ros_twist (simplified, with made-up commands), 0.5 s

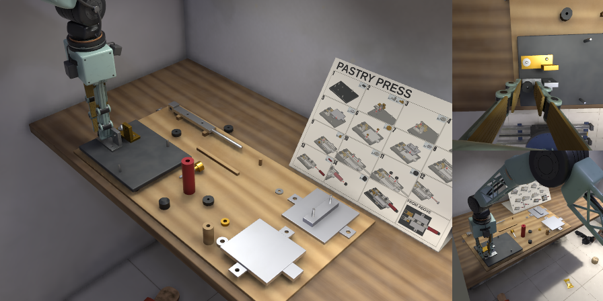R 946 177 73, 0 1 -100, -18 -98 -1, 33. Base. Camera 382 -864 844, 56 57 -60, 71 -70 0

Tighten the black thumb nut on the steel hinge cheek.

twist: {linear: {x: 0.000, y: 0.000, z: 0.000}, angular: {x: 0.00, y: 0.00, z: -0.03}}
gripper: {position: 0.000}
cmd_vel: {linear: {x: 0.000, y: 0.000}, angular: {z: 0.000}}
